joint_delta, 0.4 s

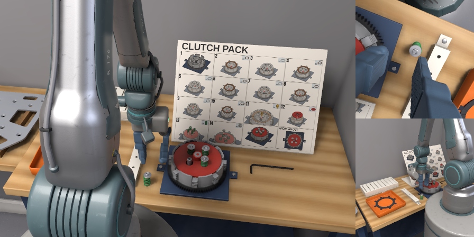R joints -15 18 144 -1 17 -5, 335 82 101, 0 -1 -100, -37 93 -1, 34. Torso joints 258. Camera -203 -259 754, 70 33 -64, 43 -90 0

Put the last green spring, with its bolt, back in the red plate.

R477549520518435551500
